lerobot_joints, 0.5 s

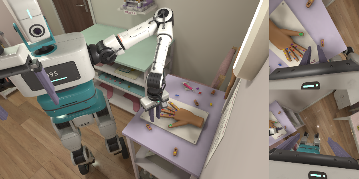R joints 151 9 -114 75 -30 99 -122, 372 -26 422, 0 0 -100, 0 -100 0, 128. L joints -3 110 -18 131 92 -62 47, 291 392 49, -1 1 -100, 17 -99 -1, 27. Torso joints 378. Base. Camera 751 183 739, -70 18 -69, 32 94 -9
{"right_j1.pos": 151.0, "right_j2.pos": 8.6, "right_j3.pos": -113.6, "right_j4.pos": 75.2, "right_j5.pos": -30.2, "right_j6.pos": 98.5, "right_j7.pos": -122.1, "right_grip.pos": 100, "left_j1.pos": -2.9, "left_j2.pos": 110.3, "left_j3.pos": -18.4, "left_j4.pos": 131.1, "left_j5.pos": 92.4, "left_j6.pos": -61.9, "left_j7.pos": 47.3, "left_grip.pos": 21, "t1.pos": 378.1, "forward.pos": 0.0, "left.pos": 0.0, "turn_left.pos": 0.0}

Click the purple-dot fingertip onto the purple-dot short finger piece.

{"right_j1.pos": 151.0, "right_j2.pos": 8.6, "right_j3.pos": -113.6, "right_j4.pos": 75.4, "right_j5.pos": -30.2, "right_j6.pos": 98.4, "right_j7.pos": -122.0, "right_grip.pos": 100, "left_j1.pos": -29.8, "left_j2.pos": 108.7, "left_j3.pos": 9.1, "left_j4.pos": 130.8, "left_j5.pos": 88.4, "left_j6.pos": -63.1, "left_j7.pos": 56.5, "left_grip.pos": 21, "t1.pos": 379.0, "forward.pos": 0.1, "left.pos": -0.1, "turn_left.pos": 0.0}
